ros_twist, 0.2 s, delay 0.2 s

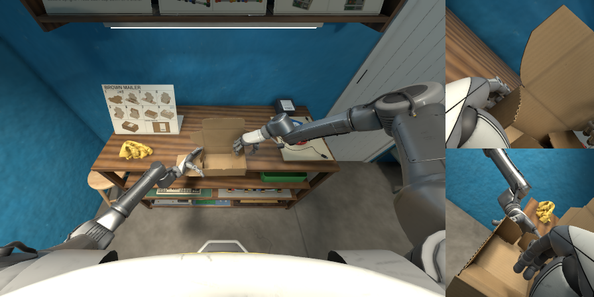R 576 -111 926, 0 15 -99, -1 99 15, 56, tips 13 15 134, 25 87 136, 7 87 135, -11 87 131. L 569 92 861, -1 -100 -8, -100 1 1, 104, tips 6 33 120, 25 -132 120, 7 -132 123, -11 -132 119. Base. Head 0 52. Camera 129 0 1546, 61 0 -79, 0 -100 0

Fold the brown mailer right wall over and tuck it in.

right_twist: {linear: {x: -0.005, y: 0.000, z: -0.009}, angular: {x: 0.20, y: 0.00, z: 0.00}}
right_gripper: {position: 0.056}
right_thumb: {thumb_x: 0.000, thumb_y: 0.000, thumb_z: 0.000}
right_index: {index_x: 0.000, index_y: 0.000, index_z: 0.000}
right_middle: {middle_x: 0.000, middle_y: 0.000, middle_z: 0.000}
right_ring: {ring_x: 0.000, ring_y: 0.000, ring_z: 0.000}
left_twist: {linear: {x: 0.000, y: 0.000, z: 0.000}, angular: {x: 0.00, y: 0.00, z: 0.00}}
left_gripper: {position: 0.104}
left_thumb: {thumb_x: 0.000, thumb_y: 0.000, thumb_z: 0.000}
left_index: {index_x: 0.000, index_y: 0.000, index_z: 0.000}
left_middle: {middle_x: 0.000, middle_y: 0.000, middle_z: 0.000}
left_ring: {ring_x: 0.000, ring_y: 0.000, ring_z: 0.000}
cmd_vel: {linear: {x: 0.000, y: 0.000}, angular: {z: 0.00}}
head: {pan: 0.00, tilt: 0.00}
